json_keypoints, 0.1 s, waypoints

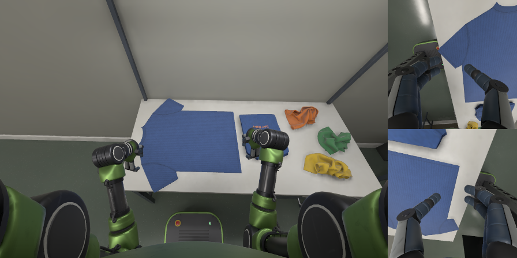R 440 -265 1075, 0 0 -100, -96 -26 0, 45, tips 0 -32 146, 12 31 147, -12 31 147. L 380 265 1075, 0 0 -100, 97 -26 0, 45, tips 0 32 145, 12 -31 146, -12 -31 146. Base. Head 0 57. Camera 102 0 1794, 54 0 -84, 0 -100 0
{"right": {"points": [440.5, -264.4, 1194.6, 471.7, -256.0, 1074.5, 408.7, -273.2, 1074.7], "thumb": [0.0, -31.6, 145.5], "index": [11.5, 30.8, 146.8], "middle": [-11.5, 30.9, 146.8]}, "left": {"points": [380.3, 265.8, 1194.6, 411.6, 256.9, 1074.6, 348.7, 273.9, 1074.6], "thumb": [0.0, 31.7, 145.1], "index": [11.5, -30.5, 146.4], "middle": [-11.5, -30.5, 146.4]}, "base": [0.0, 0.0, 0.000], "head": [0.001, 1.000]}

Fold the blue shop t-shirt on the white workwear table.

{"right": {"points": [441.0, -264.4, 1158.5, 472.2, -256.0, 1038.4, 409.2, -273.2, 1038.6], "thumb": [0.0, -32.6, 145.7], "index": [11.5, 30.6, 147.2], "middle": [-11.5, 30.6, 147.2]}, "left": {"points": [380.9, 265.9, 1158.5, 412.3, 257.0, 1038.5, 349.2, 274.0, 1038.6], "thumb": [0.0, 32.0, 145.2], "index": [11.5, -30.6, 146.6], "middle": [-11.5, -30.6, 146.6]}, "base": [0.3, 0.5, 0.000], "head": [-0.008, 1.002]}
